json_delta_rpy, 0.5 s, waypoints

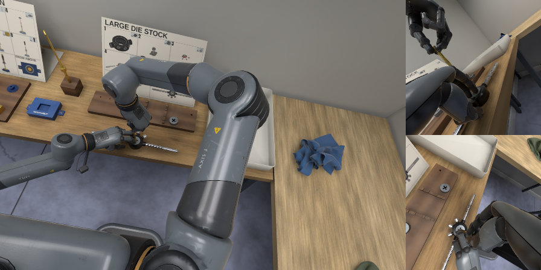R 497 7 177, 11 46 -88, -19 -86 -47, 0, tips 16 38 123, 24 52 124, 6 55 124, -13 40 59. L 476 36 29, 33 -39 -86, -51 69 -51, 30, tips 17 -24 123, 26 -70 125, 6 -70 124, -13 -40 67. Base. Camera 112 -178 882, 48 -8 -87, 15 -97 18

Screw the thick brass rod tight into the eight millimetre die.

{"right": {"position": {"x": -1.7, "y": -1.0, "z": -1.4}, "rotation": {"roll": -0.1, "pitch": 0.5, "yaw": -61.2}, "thumb": {"thumb_x": 1.1, "thumb_y": 9.6, "thumb_z": -3.0}, "index": {"index_x": 0.0, "index_y": -4.8, "index_z": -1.8}, "middle": {"middle_x": 0.0, "middle_y": -3.3, "middle_z": -1.6}, "ring": {"ring_x": 0.0, "ring_y": 0.8, "ring_z": -0.8}}, "left": {"position": {"x": -1.5, "y": 1.6, "z": -12.4}, "rotation": {"roll": 1.0, "pitch": 1.3, "yaw": 0.1}, "grip": 0.27, "thumb": {"thumb_x": -0.7, "thumb_y": 0.5, "thumb_z": 0.0}, "index": {"index_x": -0.1, "index_y": 0.8, "index_z": 0.8}, "middle": {"middle_x": 0.0, "middle_y": 7.5, "middle_z": -0.9}, "ring": {"ring_x": -0.2, "ring_y": 0.1, "ring_z": -0.6}}, "base": {"forward": 0.1, "left": 0.0, "turn_left": 0.0}}
